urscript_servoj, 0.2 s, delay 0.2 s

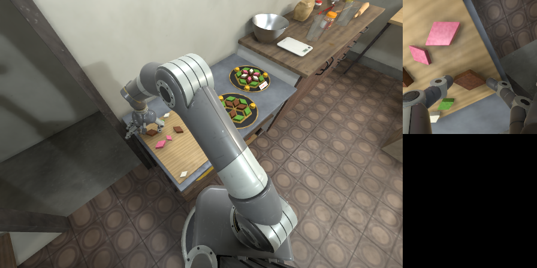R joints -44 47 7 85 -20 56 -67, 478 475 44, -1 2 -100, -23 97 3, 63, tips 0 -44 176, 30 122 159, 0 42 178, -30 122 159. Torso joints 728. Camera 9 162 784, 53 4 -84, 7 -100 0
servoj([-0.7603, 0.8170, 0.1173, 1.4812, -0.3446, 0.9760, -1.1617])
rq_move(149)
set_thumb([0.000, -0.044, 0.176])
set_index([0.030, 0.122, 0.159])
set_middle([0.000, 0.042, 0.178])
set_ring([-0.030, 0.122, 0.159])
set_torso([0.728])

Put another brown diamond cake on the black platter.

servoj([-0.7519, 0.7771, 0.1211, 1.4859, -0.3539, 1.0182, -1.1813])
rq_move(175)
set_thumb([0.000, -0.041, 0.175])
set_index([0.030, 0.114, 0.166])
set_middle([0.000, 0.037, 0.177])
set_ring([-0.030, 0.114, 0.165])
